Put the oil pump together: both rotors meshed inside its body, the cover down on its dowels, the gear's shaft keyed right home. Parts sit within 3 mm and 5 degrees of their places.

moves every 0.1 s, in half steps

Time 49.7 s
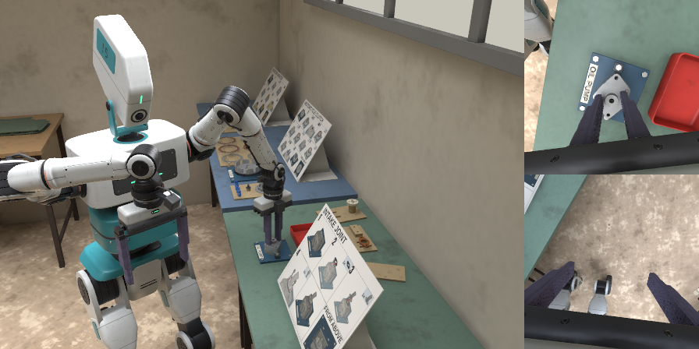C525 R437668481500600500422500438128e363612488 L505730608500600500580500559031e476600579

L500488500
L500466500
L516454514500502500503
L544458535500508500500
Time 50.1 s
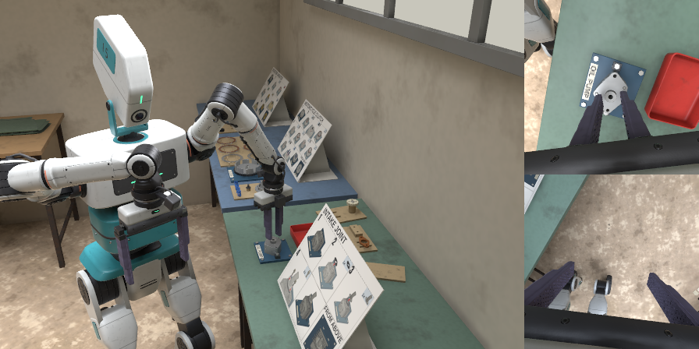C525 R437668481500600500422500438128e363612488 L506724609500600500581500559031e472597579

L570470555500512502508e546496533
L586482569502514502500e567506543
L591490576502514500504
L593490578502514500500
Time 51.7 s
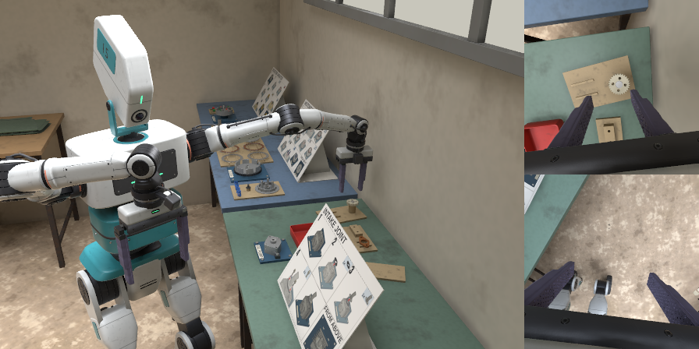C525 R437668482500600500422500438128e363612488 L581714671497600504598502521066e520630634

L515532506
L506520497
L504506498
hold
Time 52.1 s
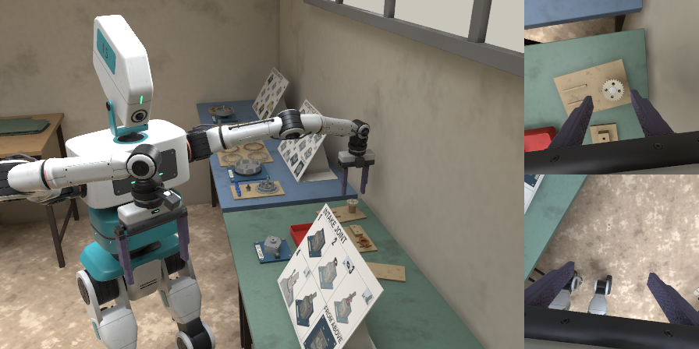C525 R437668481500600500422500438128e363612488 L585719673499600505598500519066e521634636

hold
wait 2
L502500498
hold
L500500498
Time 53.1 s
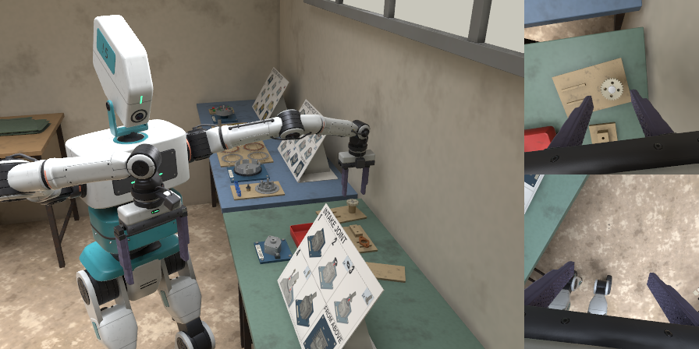C525 R437668481500600500422500438128e363612488 L585720672499600504598500519066e521635636

L503542506
L500540502
L500532500
L500524500
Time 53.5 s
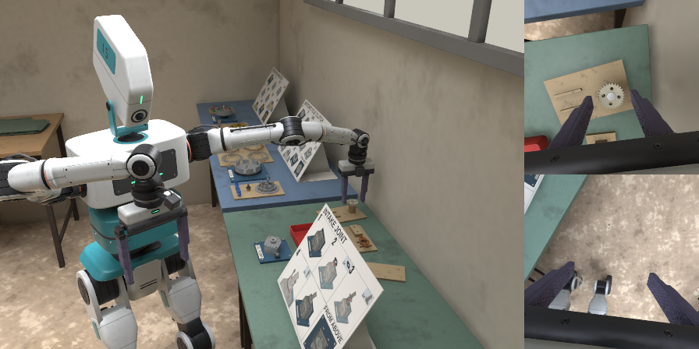C525 R437668481500600500422500438128e363612488 L585729673499600505598500519066e521641637

L500514502
hold
L500500500
L500500498500500500460
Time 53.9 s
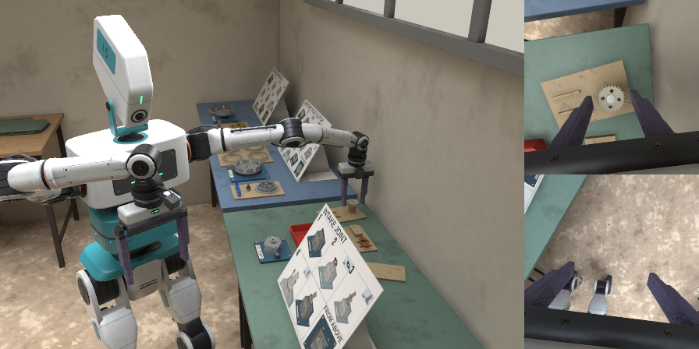C525 R437668481500600500422500438128e363612488 L585730673499600505598500519066e521642638

L500500500500502500460
L500500500500500500460
L500500500500500500460
L500500500500500500490
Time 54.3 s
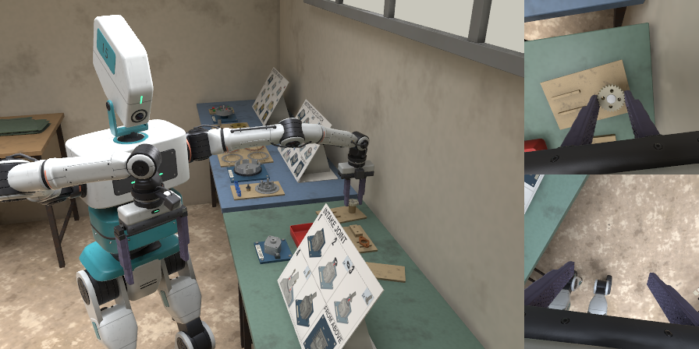C525 R437668481500600500422500438128e363612488 L585731673499600505598500519044e521642638

L500500500500500500490
L500500500500500500490
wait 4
L500480500
L500462500
L500456500e498472504
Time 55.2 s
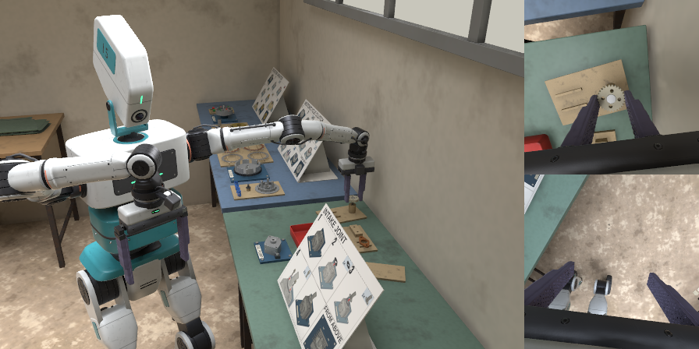C525 R437668481500600500422500438128e363612488 L585726673499600504598500519044e521639637

L498454498
L493446493
L484440486498500500500
L465446472496500500500
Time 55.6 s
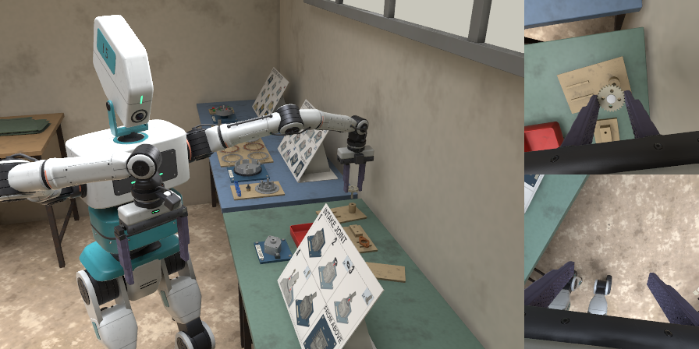C525 R437668481500600500422500438128e363612488 L583713671500600503598500519044e520630634

L449454459494500501500
L453466461
L467478472496500502500
L484492486
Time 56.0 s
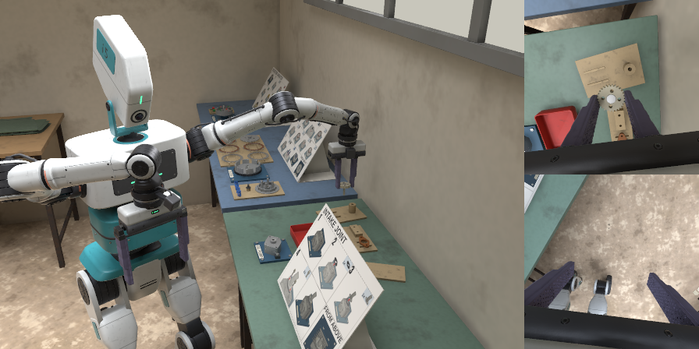C525 R437668481500600500422500438128e363612488 L574707664500600500598500519044e515616625

L496498496
L500500500500500500500
L500500500
hold
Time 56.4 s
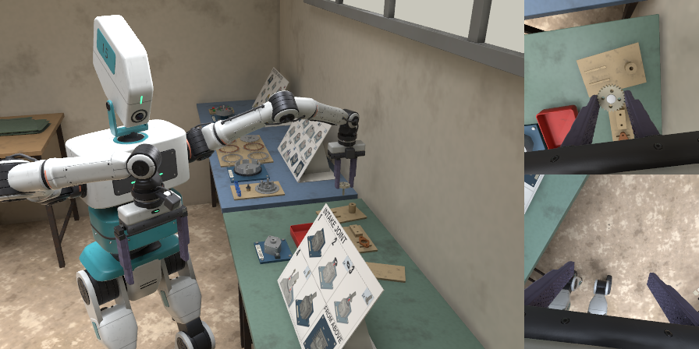C525 R437668481500600500422500438128e363612488 L574707664500600500598500519044e515616624

L498500498500504500500
L487500489500518500500e489480495
L471500477500534500500
L456500463500552498500
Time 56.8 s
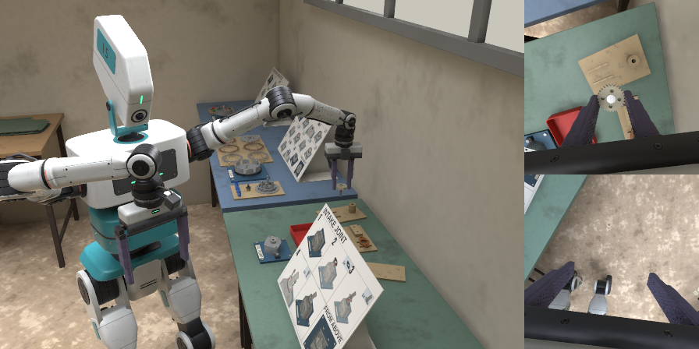C525 R437668482500600500422500438128e363612488 L571707661500600500600500505044e512612623

L443498454500568498500
L436498449500576500500
L434500449500580500500e453442493
L434500447498582500500
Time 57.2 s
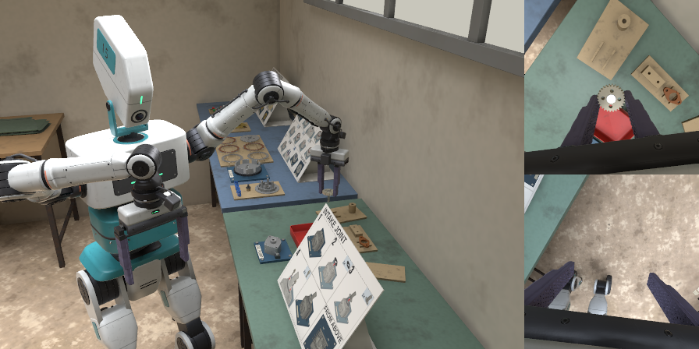C525 R437668481500600500422500438128e363613488 L555707649501600499583498444044e502598618

L434498447498582500500
L434500447500582500500
L432500447500582500500
L432500447500580498500e450458518
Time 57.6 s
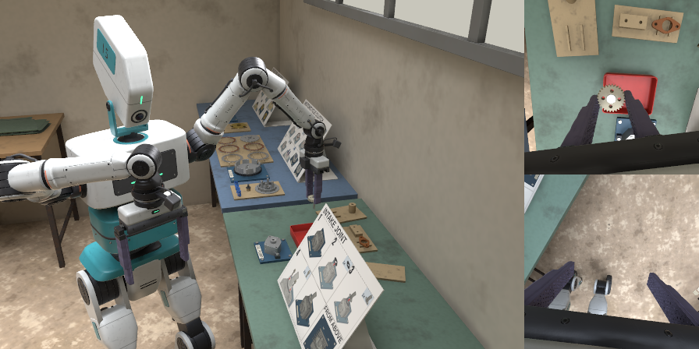C525 R437668481500600500422500438128e363613488 L540707637501600498533498406044e491588619

L434500447500580498500e452462519
L434498447500582498500e455472495
L434498447500582500500e456480471
L433500445500580500500e456484463
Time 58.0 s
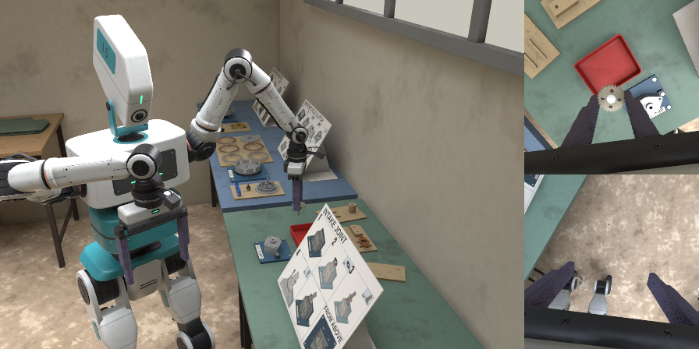C525 R437668481500600500422500438128e363612488 L525707625502600498471499404044e480581617

L433500445498580498500e451486461
L434500447498582498500e450488463
L434502449500580498500e448490466
L438506453500574498500e456494471
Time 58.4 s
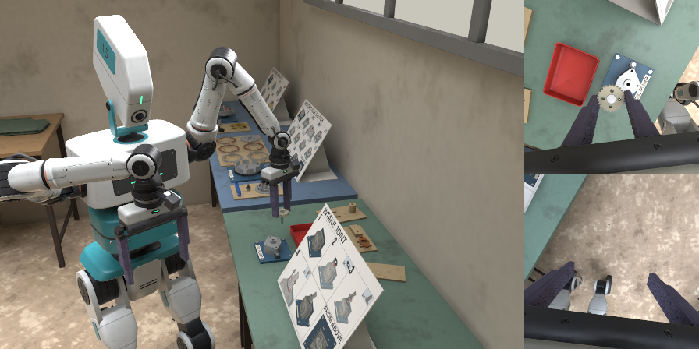C525 R437668481500600500422500438128e363613488 L513707615503600497426500433044e469578609

L447514458500564498500e471498475
L469526473500540500500e502506484
L489534491e530510499
L498524500498502500500e527508507
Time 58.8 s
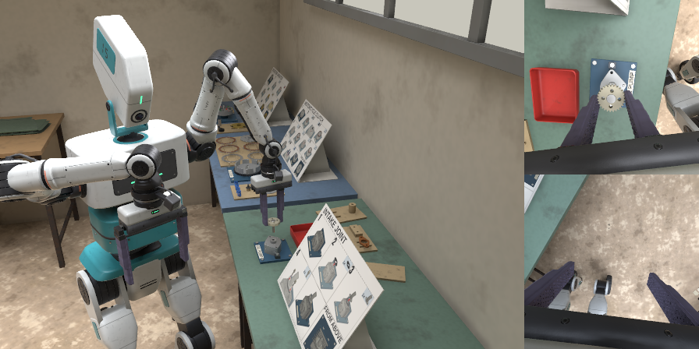C525 R437668481500600500422500438128e363612488 L505713609502600497409500459044e468579605

hold
L500498500
hold
L502502500
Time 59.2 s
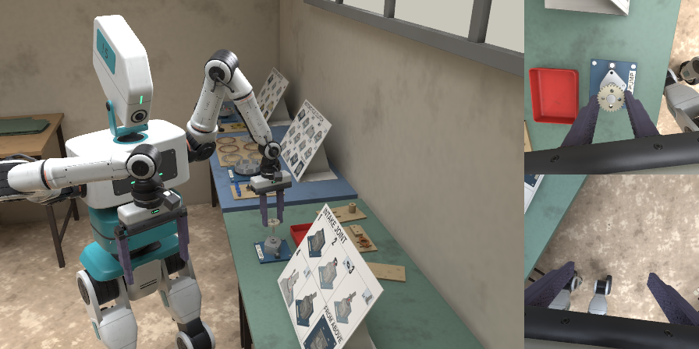C525 R437668481500600500422500438128e363613488 L505713609503600496409501459044e469579605

L500518498
L500532498
L500528500
L500516500
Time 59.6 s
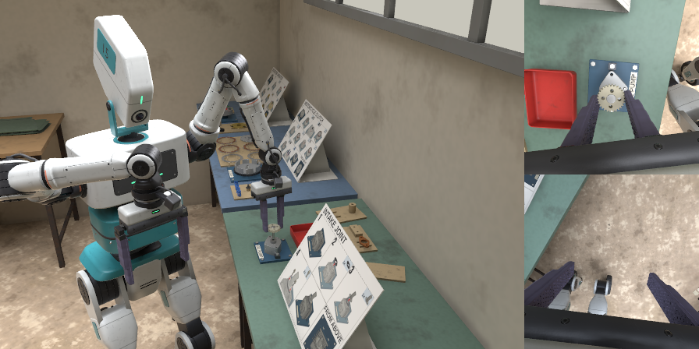C525 R437668481500600500422500438128e363613488 L505718609503600496409501459044e475581607

hold
hold
hold
L500502498
L502506498498500500500
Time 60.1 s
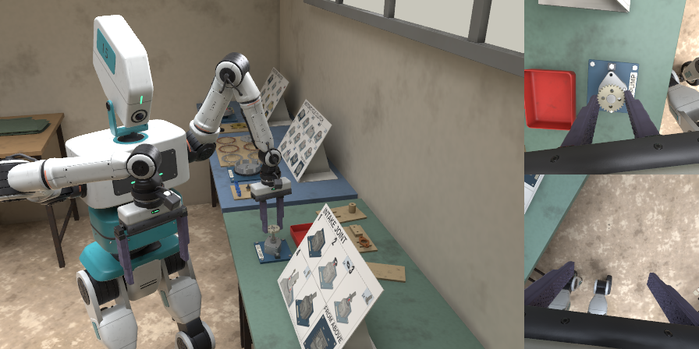C525 R437668481500600500422500438128e363613488 L505719608503600496409501459044e476582607

L502510500e514508500
L500514502e513510489
L500514500e512512485
L500514498e510512483
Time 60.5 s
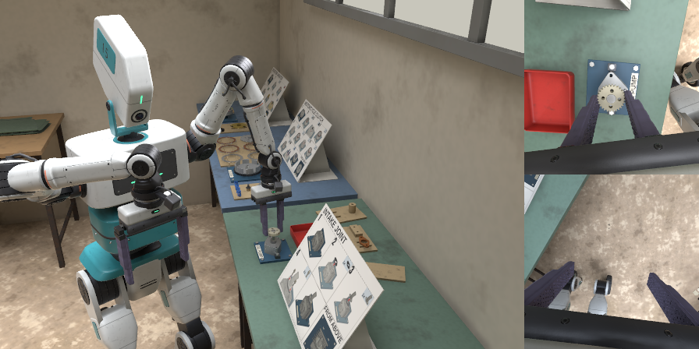C525 R437668481500600500422500438128e363612488 L505722609502600495409500459044e480584606

L500514500e508514481
L500514500e508514483
Le505508489
hold
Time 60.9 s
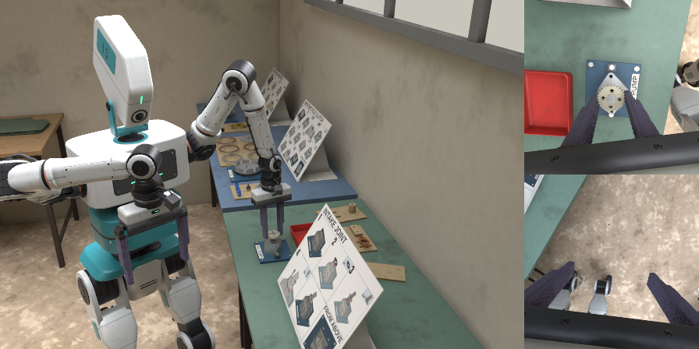C525 R437668481500600500422500438128e363613488 L505725608502600495409500459044e481586602

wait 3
L500500500
hold
L498500500
hold
hold
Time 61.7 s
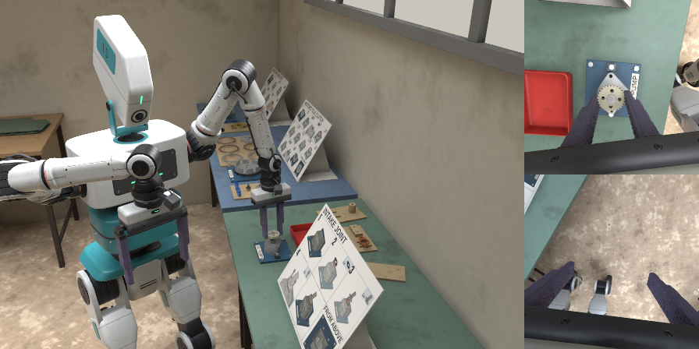C525 R437668481500600500422500438128e363612488 L505725609503600495409500459044e481586603

hold
L500508500e502508486
L500514500e507516477
L500512500500494500500e506514479
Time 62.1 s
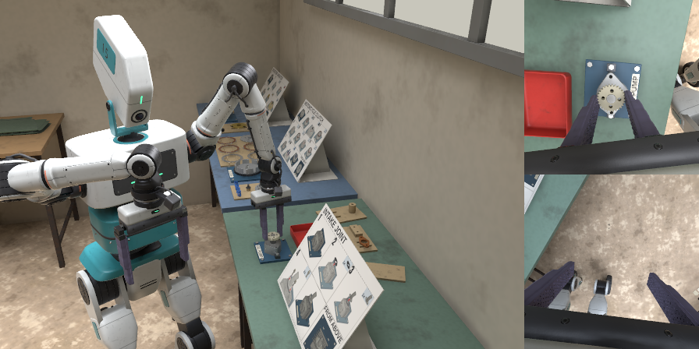C525 R437668481500600500422500438128e363613488 L505727609502600495409500459044e482588600

L500508500500486500500e502510484
L498504498500470500500e496508482
L498502498500456500500
L498500498500448502500
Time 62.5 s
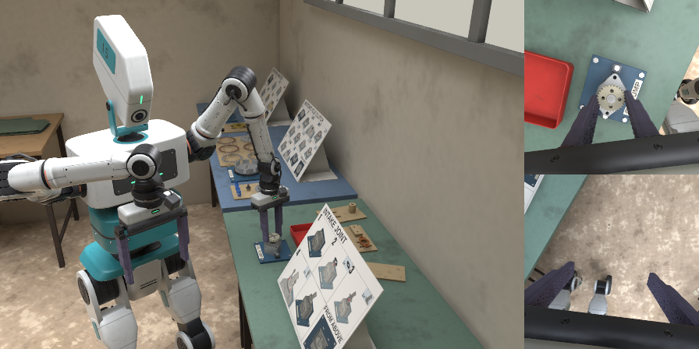C525 R437668481500600500422500438128e363612488 L505727608504600496420501440044e481589596

L498500498500446502500
L498500498500446500500
L498500498500446500500
L498502498500446500500e482516466
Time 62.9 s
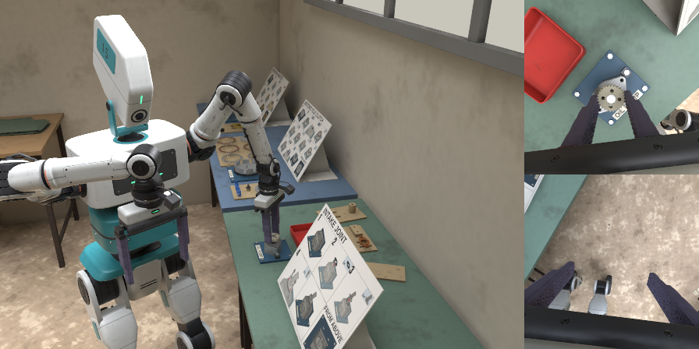C525 R437668482500600500422500438128e363612488 L504727608505600498456500410044e478591590

L500502498500446500500e477522456
L500500498500444500500
L500500498500444502500
L500502498498446500500
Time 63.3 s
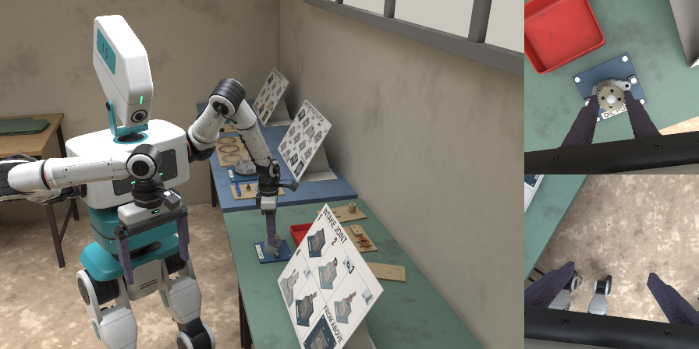C525 R437668481500600500422500438128e363612488 L504728608504600500497500400044e473595582

L500502498500446500500
L500502498500448500500
L500502498500452500500
L500504498500466500500
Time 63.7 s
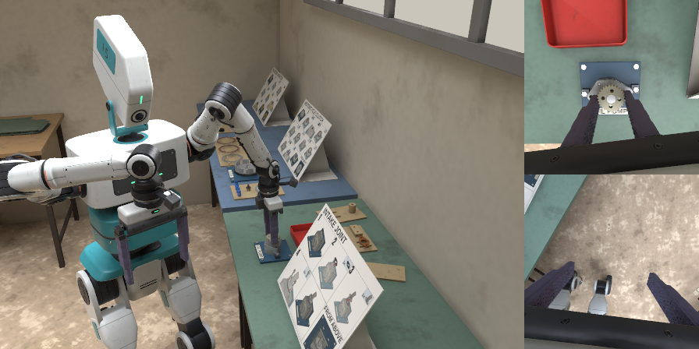C525 R437668481500600500422500438128e363612488 L504728607504600502534500406044e471597579

L500506500500482500500
hold
hold
L500506500500500502511
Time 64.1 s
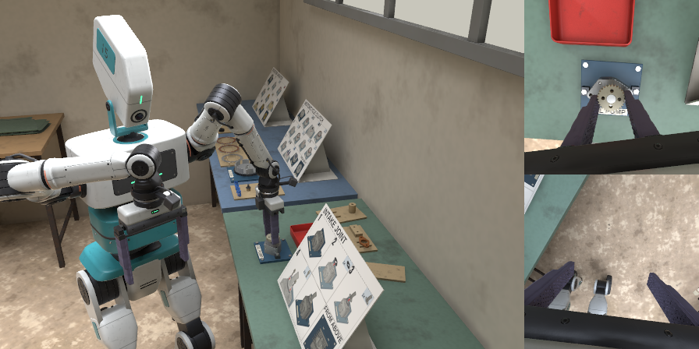C525 R437668481500600500422500438128e363612488 L504728607504600502539500408044e471598578

hold
L500506500500500500500
hold
L500496500
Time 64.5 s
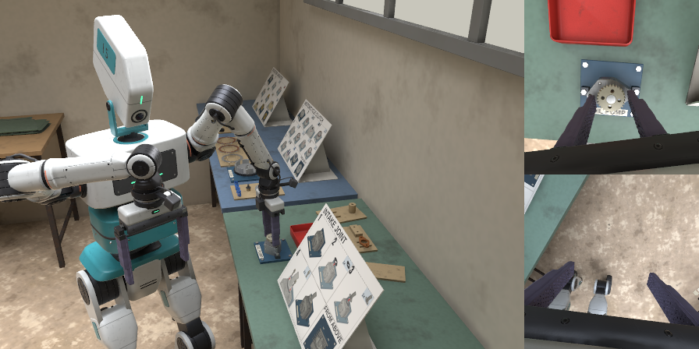C525 R437668481500600500422500438128e363613488 L504729607504600502539500408055e471598578

L500476500
L502454500
L500432500e441464513
L498424502e439452533
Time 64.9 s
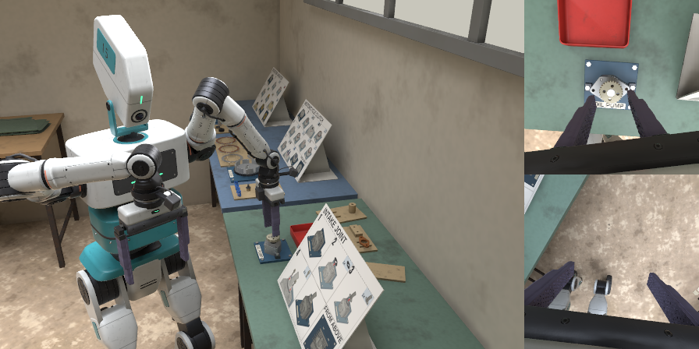C525 R437668481500600500422500438128e363612488 L504717607504600502539500408055e462593579

L500450502e468458538
Le500472534
L502492498500500502508e503480528
L500460500e466482516
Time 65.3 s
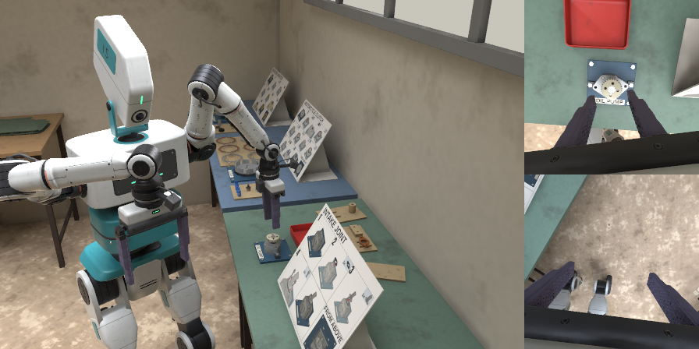C525 R437668481500600500422500438128e363613488 L504711607504600502539501408055e458586586

L498430500500500500535e438476521
L498434500e447474530
L500458502e469482526
L502482500e487492513
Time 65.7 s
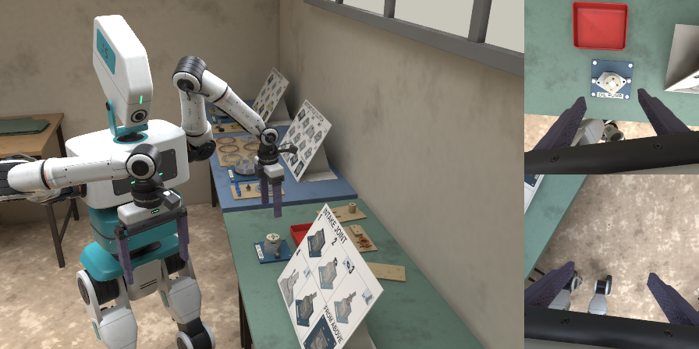C525 R437668482500600500422500438128e363612488 L504699608504600502539500408090e447581592

L502494500e498498504
hold
hold
hold
L500506498500502500493
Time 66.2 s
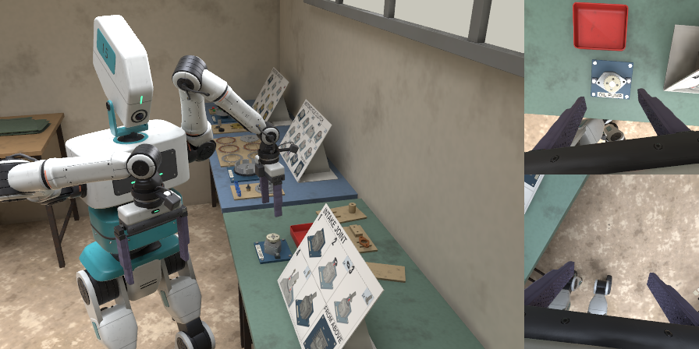C525 R437668481500600500422500438128e363612488 L504698608504600502539500408090e447581592

L500528498500504500500
L500552500500506500480
L500578500500510500500
L500592500498512500494e604516517
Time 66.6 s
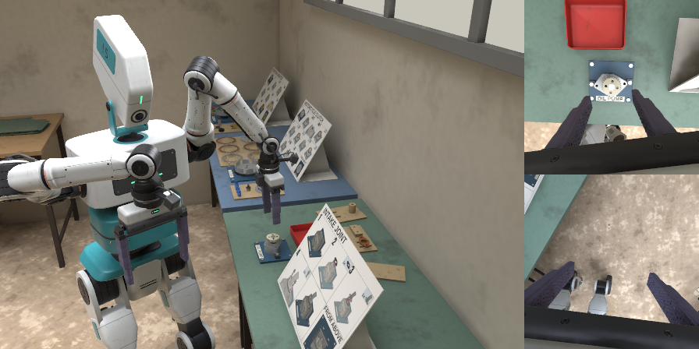C525 R437668481500600500422500438128e363612488 L504709607504600502535501406070e458582593

L498588500500512500500e591534488
L498572500500508498500e559550455
L500552500500504498500e535548452
L502536500500502498500e520536466
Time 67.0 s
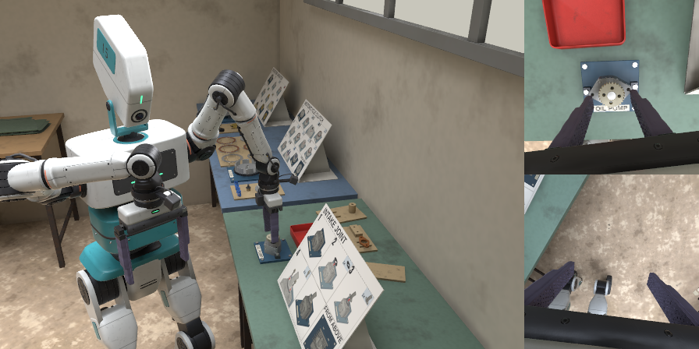C525 R437668481500600500422500438128e363612488 L504726607504600502529501404064e474591586

L502518500e508518483
hold
hold
L500498500500500500460
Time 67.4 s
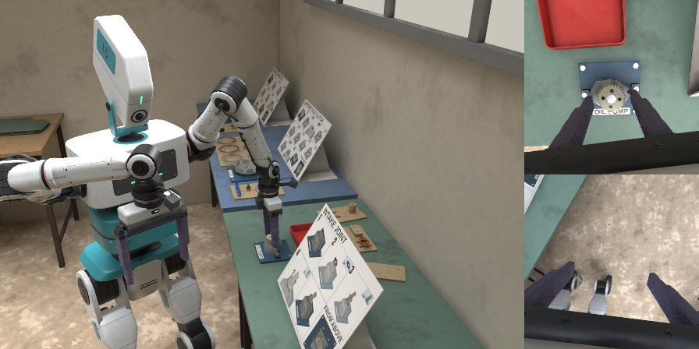C525 R437668481500600500422500438128e363613488 L504728607504600502528500404064e475594584

L500500500500500500460
L500500500500500500460
hold
L500500500500500500460
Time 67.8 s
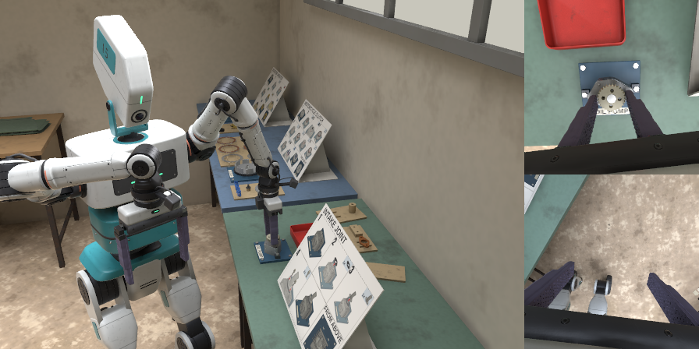C525 R437668481500600500422500438128e363612488 L504728607504600502528500404045e475594584

L500500500500500500490
L500500500500500500490
L500500500500500500490
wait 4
L500500498500490500500
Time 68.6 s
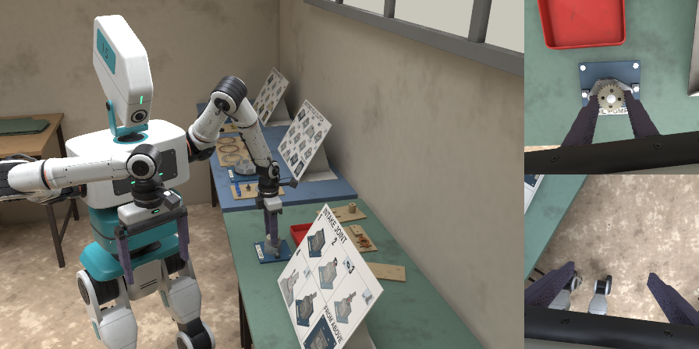C525 R437668481500600500422500438128e363612488 L504728607504600502528500404044e475594584

L500500498500480500500
L500500498500476500500
L500500498500476502500
L500500498500476502500
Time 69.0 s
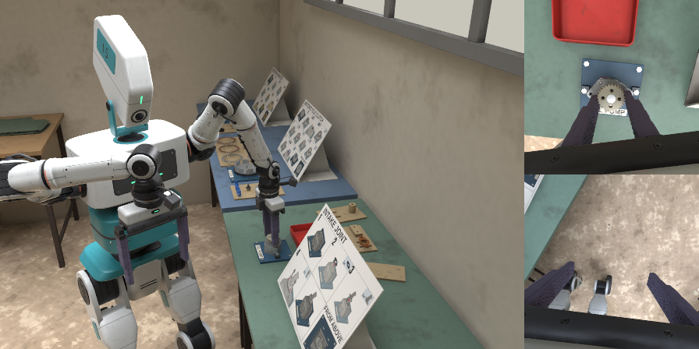C525 R437668481500600500422500438128e363612488 L504728607504600503544501410044e473596581

L500500498500476500500
L500500498500478500500
L500500500500482500500
L500500500500490500500
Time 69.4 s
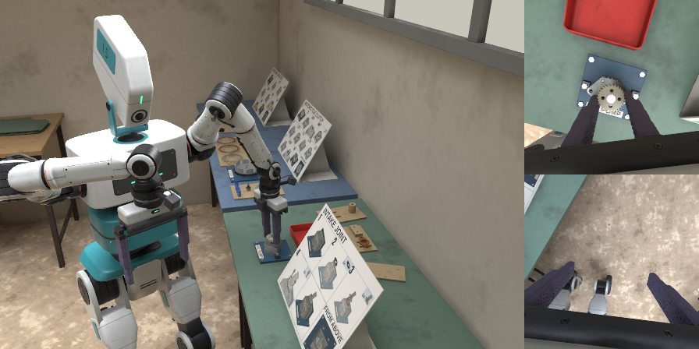C525 R437668481500600500422500438128e363612488 L504728607503600504558501419044e471597579

L498500500500498500500
L498500500500512500500
L498500500500526502500
L498500500500530502500
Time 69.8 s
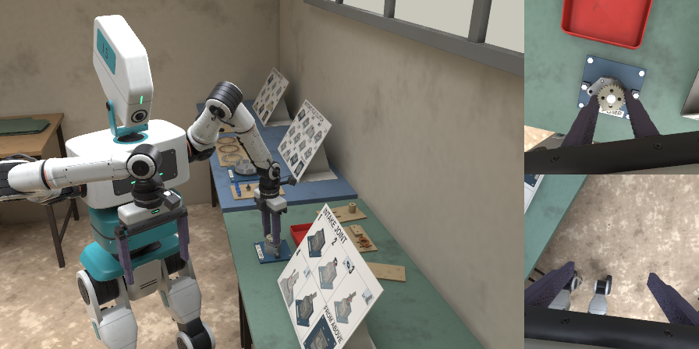C525 R437668481500600500422500438128e363612488 L504728607503600504551501414044e472597580

L498500502500530500500
L498500502498530500500
L498500500498526502500
L498502500500510502500
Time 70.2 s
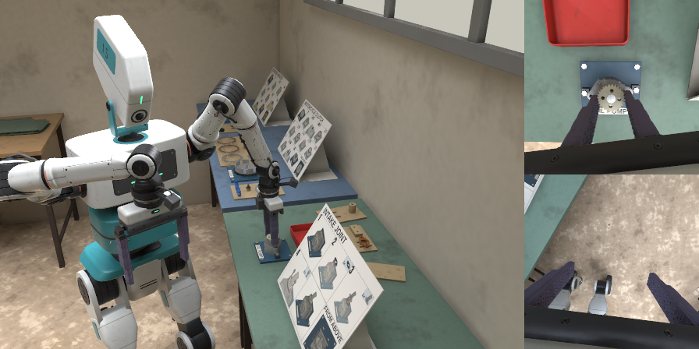C525 R437668481500600500422500438128e363612488 L504728607504600502533501406044e474595583

L498502500500494500500
L500504500500486500500
L500504500500486502500
hold
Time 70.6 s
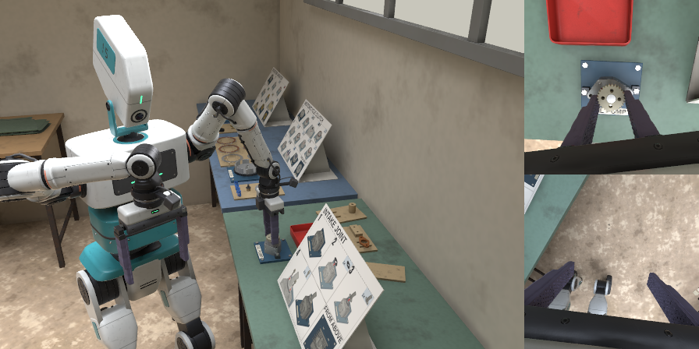C525 R437668481500600500422500438128e363612488 L504728607504600503538501407044e473595582

L498504500500496500500
L498504500500498500500
hold
L500504500500500502511
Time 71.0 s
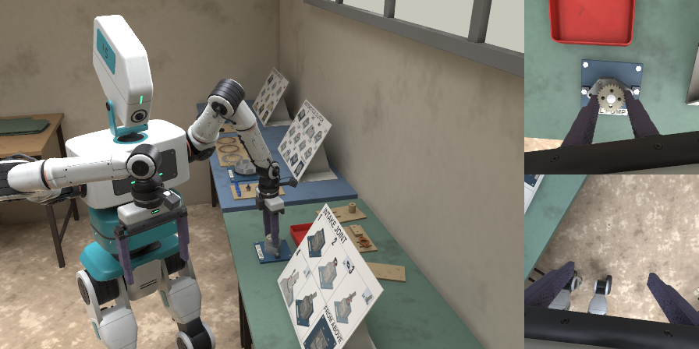C525 R437668481500600500422500438128e363613488 L504728607504600503539501408044e473595582

hold
hold
hold
hold
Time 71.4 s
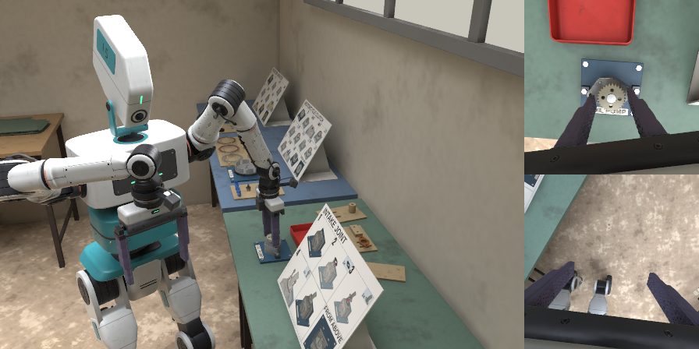C525 R437668481500600500422500438128e363613488 L504729607503600503539501408055e473596581

L500500500
L500496500
L500478500
L500456500
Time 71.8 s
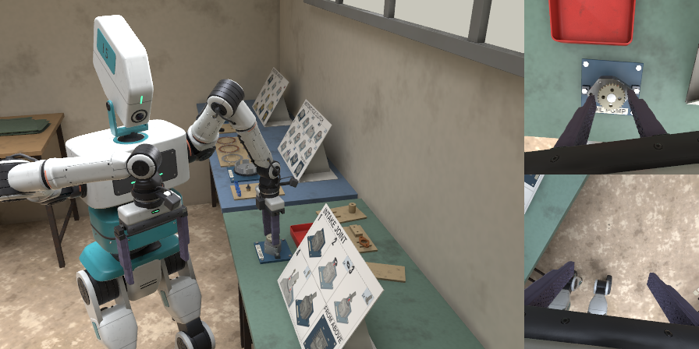C525 R437668481500600500422500438128e363612488 L504728607503600503539501408055e471595581

L500432500e430472500
L500422500e429462516
L498450502e463466528
L500486502e500474532
